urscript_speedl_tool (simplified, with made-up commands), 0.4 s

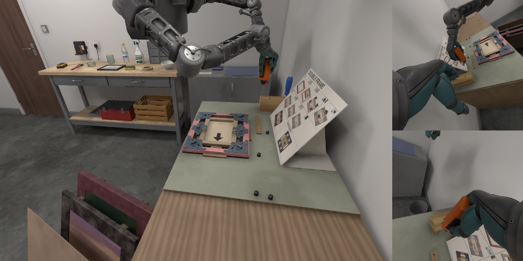R 344 304 1059, -1 100 7, 85 -3 53, 36, tips 15 20 125, 24 71 125, 7 71 125, -10 44 56. L 348 196 1334, 1 100 -1, -12 1 99, 80, tips 14 0 125, 23 -94 126, 6 -94 125, -10 -40 66. Base. Camera 1392, -2 52 86, 100 5 0

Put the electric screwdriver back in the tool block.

right: speedl(in_tool([0.007, 0.064, -0.006, -0.04, -0.05, 0.69]), a=5)
right: rq_move(200)
right: set_thumb([0.000, 0.000, 0.000])
right: set_index([0.000, 0.000, 0.000])
right: set_middle([0.000, 0.000, 0.000])
right: set_ring([0.000, 0.000, 0.000])
left: speedl(in_tool([0.000, 0.000, 0.000, 0.00, 0.00, 0.00]), a=5)
left: rq_move(43)
left: set_thumb([0.000, 0.000, 0.000])
left: set_index([0.000, 0.000, 0.000])
left: set_middle([0.000, 0.000, 0.000])
left: set_ring([0.000, 0.000, 0.000])
set_base([0.000, 0.000, 0.000])
